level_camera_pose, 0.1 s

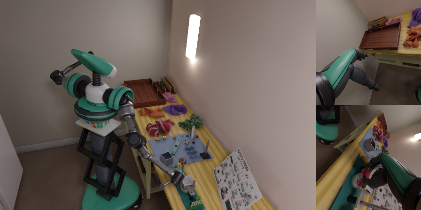R 172 1101 905, 39 90 18, -32 -5 94, 23, tips 16 27 124, 23 65 125, 6 65 125, -10 43 56, -22 42 50. L -469 794 1834, 0 100 0, -50 0 -87, 96, tips 15 12 123, 21 -106 124, 4 -106 125, -13 -107 122, -28 -104 102. Base. Camera 2044, 2 52 86, 100 -4 0
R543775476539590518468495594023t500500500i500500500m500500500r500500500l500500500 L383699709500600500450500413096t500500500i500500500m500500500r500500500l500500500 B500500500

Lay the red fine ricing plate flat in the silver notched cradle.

R543776477539590519465495594008t502520494i499490497m500491496r500499500
